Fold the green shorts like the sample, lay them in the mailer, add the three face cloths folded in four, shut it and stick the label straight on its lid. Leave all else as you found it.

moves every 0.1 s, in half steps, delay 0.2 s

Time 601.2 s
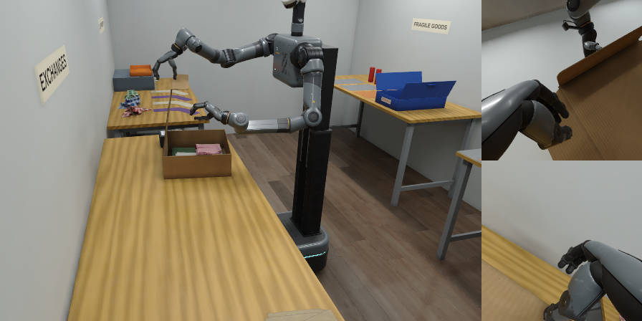C524 R403598721498600499401498486069t516501623i527587625m506587624r484587621e478584791 L446629664411542516541591493013t517468623i525438625m506438625r486437621e583633669

Rt501510501
Rt502511501
Rt502512501
R494518501t501508500i500497500m500497500r500497500
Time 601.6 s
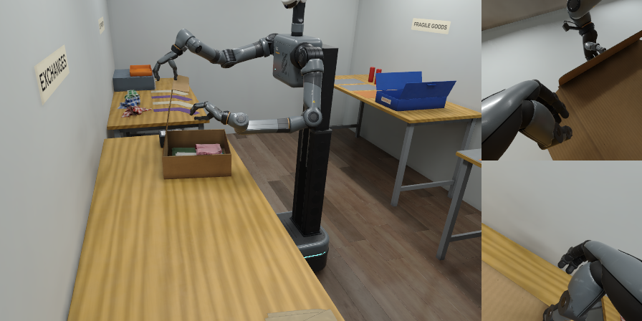C524 R403598721499600499401499486070t516501623i527587625m506587624r484587621e478584791 L446629664411542516541591493013t517468623i525438625m506438625r486437621e583633669

R494524499t501510500i499491500m500492500r501492500
R494530499t501514500i499487500m500488500r501488500
R494536501t501515501i499488500m500488500r501488500
R492540501t501515501i500495500m500495500r500495500
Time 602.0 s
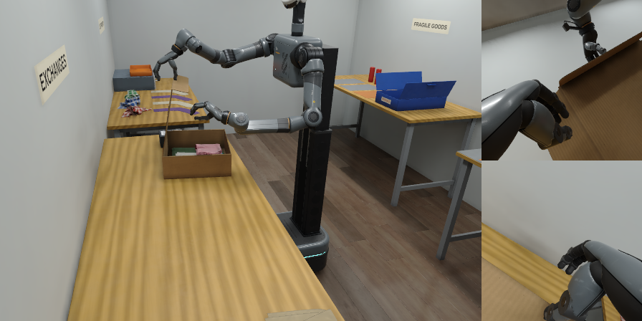C524 R404598721499600499401499486062t516503623i527581625m506581625r484582621e478585791 L446629664411542516541591493013t517468623i525438625m506438625r486437621e583633669

R490544501t502514501i500497500m500496500r500496500e501516514
R486548501t502513500
R482550502500500504500t503501500i500499500m500499500r500497500
R482554502t503506500i500497499m500499499r500495500
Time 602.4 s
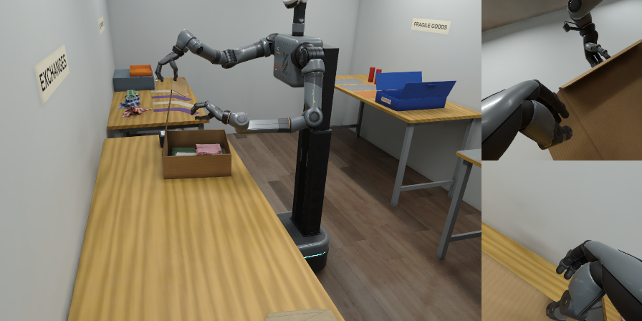C524 R405599720499600499401499486047t514509623i526572625m506572625r485573621e478585792 L447629664411542516541591493013t517468623i525438625m506438625r486437621e583633669

R482552502501502506500
R480554502i500498500
R478556500
R480536498499500506500
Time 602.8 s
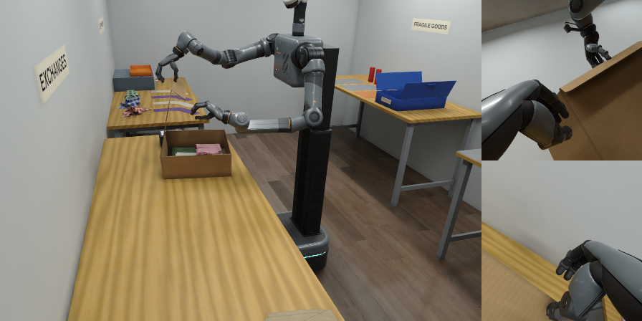C524 R405601720498600499401498486045t515509622i526569624m506571624r486568621e479586792 L447628665410542516541591492013t517468623i525438625m506438625r486437621e583633669

R490516501r500499500
R500510502
hold
hold
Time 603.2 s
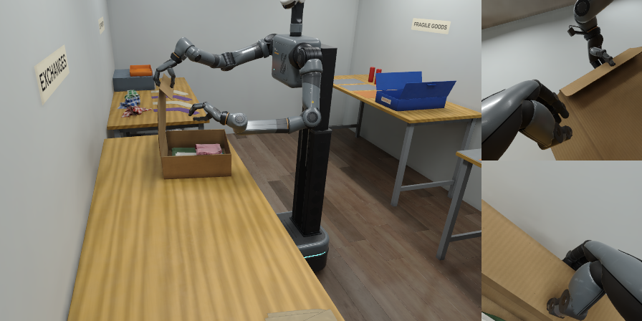C524 R401608720496600499401496486040t517513623i526569624m506571624r486568621e479588793 L445629664411542516542591493013t517468623i525438625m506438625r486437621e583633669

R494508501500500502500
hold
R496506500
hold
